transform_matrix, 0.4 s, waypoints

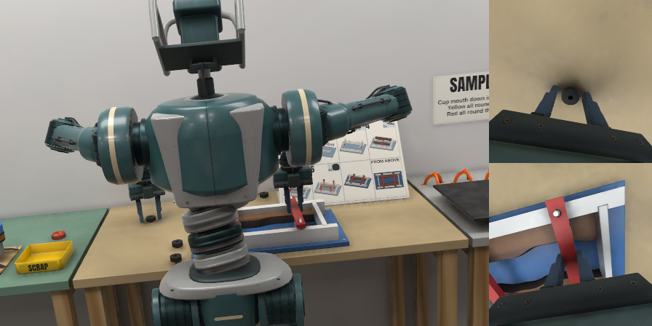R 316 -211 968, 0 -1 -100, 0 -100 1, 23. L 509 243 916, -1 0 -100, 26 -97 0, 47. Base. Camera -1257 -45 1550, 96 -2 -26, -4 -99 -9
right matrix: 1.000 -0.005 -0.004 0.316 -0.005 -1.000 -0.007 -0.211 -0.004 0.007 -1.000 0.968; gripper: 0.023
left matrix: 0.965 0.260 -0.007 0.509 0.260 -0.966 -0.003 0.243 -0.008 0.001 -1.000 0.916; gripper: 0.047
base: 0.000 0.000 0.000

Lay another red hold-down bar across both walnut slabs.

right matrix: 1.000 -0.005 -0.004 0.316 -0.005 -1.000 -0.006 -0.211 -0.004 0.006 -1.000 0.962; gripper: 0.000
left matrix: 0.966 0.260 -0.006 0.509 0.260 -0.966 -0.003 0.243 -0.006 0.002 -1.000 0.917
